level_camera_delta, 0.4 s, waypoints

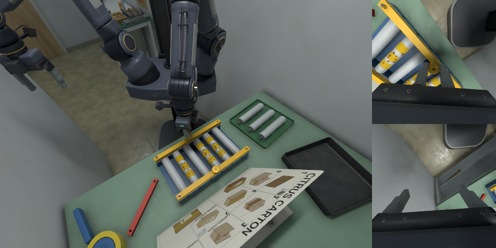R -523 325 473, 0 100 0, 100 0 -1, 110. L -45 542 400, 0 100 0, 20 0 98, 24. Base. Camera 1454, -7 78 63, 100 9 0

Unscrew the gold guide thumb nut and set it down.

R500500500500500500500 L480493524500557500476
